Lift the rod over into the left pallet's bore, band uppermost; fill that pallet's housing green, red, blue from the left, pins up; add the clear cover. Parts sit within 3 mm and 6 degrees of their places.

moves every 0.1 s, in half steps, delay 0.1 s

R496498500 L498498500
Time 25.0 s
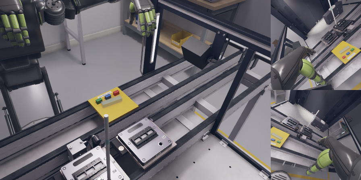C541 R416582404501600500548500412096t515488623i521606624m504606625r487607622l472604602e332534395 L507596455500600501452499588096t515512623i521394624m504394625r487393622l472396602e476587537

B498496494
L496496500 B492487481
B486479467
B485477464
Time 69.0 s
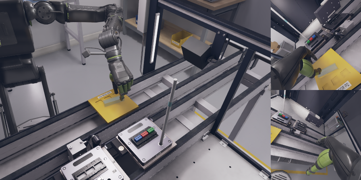C541 R398582400501600500540500408096t515488623i521606624m504606625r487607622l472604602e313534399 L489650413504600495451506587018t515477625i515430625m507457574r490460566l478461560e477606512

L485500524500502502500e488424518
L494498510500502502500
hold
hold
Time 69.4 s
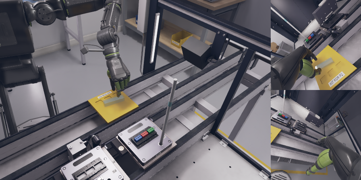C541 R398582400501600500540500408096t515488623i521606624m504606625r487607622l472604602e313535399 L487650418503600495453506588018t515477625i515430625m507457574r490460566l478461560e475588517

hold
L492508498502502500500
L488520496502504500500
L486530494
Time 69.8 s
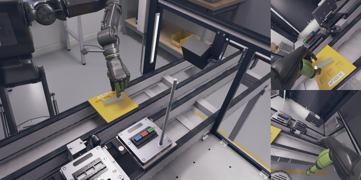C541 R398582400501600500540500408096t515488623i521606624m504606625r487607622l472604602e313535399 L486652417502600496454505588018t515477625i515430625m507457574r490460566l478461560e475589516

L488532494500502500500
L490528496500502500500
L492520498t500494500i500505500
L494512500
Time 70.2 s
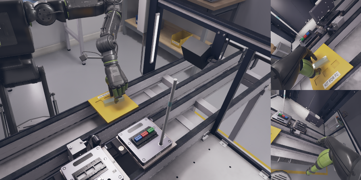C541 R398582400501600500540500408096t515488623i521606624m504606625r487607622l472604602e313535399 L484658416502600496455504589018t515476625i515430625m507457574r490460566l478461560e476596515

Lt500494500i500505500
Lt500495500i500506500
Lt500495500
Lt500498499i500503499
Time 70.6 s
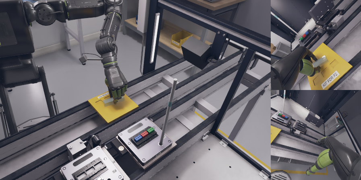C541 R398582400501600500540500408096t515488623i521606624m504606625r487607622l472604602e313535399 L484660416502600496455504589009t515470625i515435626m507457574r490460566l478461560e476597515

Lt501494498i501507498m500500499r500500498l501499499
Lt501489496i502511496m500500497r500500497l501499497
Lr500500497
L498496500t501489497i502511497m500500497r500500497l501500497
